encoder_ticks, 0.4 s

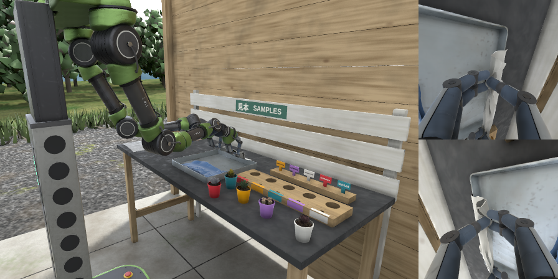R joints -16 18 78 -31 -31 -147, 731 -80 888, 49 0 -87, -87 0 -49, 0, tips 0 -5 141, 12 6 144, -12 7 144. L joints -16 18 78 -31 -31 -146, 730 81 887, 49 0 -87, 87 1 49, 0, tips 0 6 142, 12 -5 144, -12 -5 144. Torso joints 654. Base. Camera -211 -1118 1320, 57 78 -25, 81 -59 -1
1860,2255,2931,1693,1698,379,0,0,-5,141,12,6,144,-12,7,144,1861,2254,2933,1690,1694,385,0,0,6,142,12,-5,144,-12,-5,144,654,0,0,2048

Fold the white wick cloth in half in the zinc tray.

1852,2212,2953,1650,1719,427,0,0,15,129,12,-11,135,-12,-11,135,1853,2212,2953,1646,1716,432,0,0,-15,129,12,11,135,-12,11,135,654,0,0,2048
